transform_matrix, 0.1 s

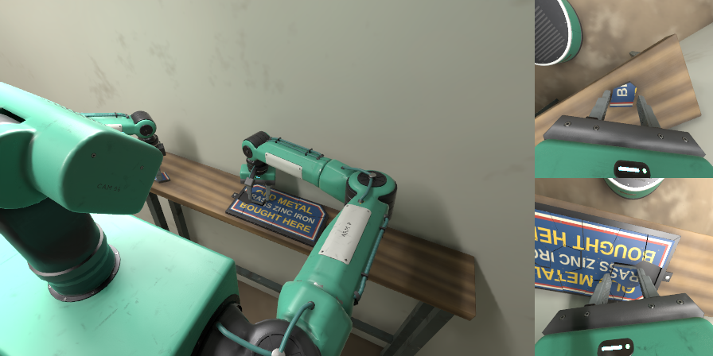R 606 47 43, -1 -1 -100, -37 93 0, 48. L 557 443 36, 0 0 -100, 66 75 0, 49. Base. Camera -25 -283 780, 67 32 -68, 43 -90 0
right matrix: -0.929 -0.370 -0.008 0.606 -0.370 0.929 -0.009 0.047 0.011 -0.005 -1.000 0.043; gripper: 0.048
left matrix: -0.750 0.661 -0.004 0.557 0.661 0.750 -0.001 0.443 0.002 -0.004 -1.000 0.036; gripper: 0.049
base: 0.000 0.000 0.000

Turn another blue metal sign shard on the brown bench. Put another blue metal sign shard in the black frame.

right matrix: -0.929 -0.370 -0.008 0.606 -0.370 0.929 -0.009 0.047 0.011 -0.005 -1.000 0.042; gripper: 0.043
left matrix: -0.750 0.661 -0.004 0.557 0.661 0.750 -0.002 0.443 0.002 -0.004 -1.000 0.032
